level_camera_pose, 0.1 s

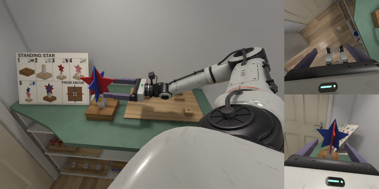R -149 325 524, -99 1 14, 14 -2 99, 115. L -333 187 76, 0 100 0, 50 0 87, 128. Base. Head -60 35. Camera 489, 0 57 82, 100 0 0
R463581381401501514514498599115 L417547269500600500550500587128 B500500500 E500500

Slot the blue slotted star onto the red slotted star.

R474578379401500513513498599115 E501500
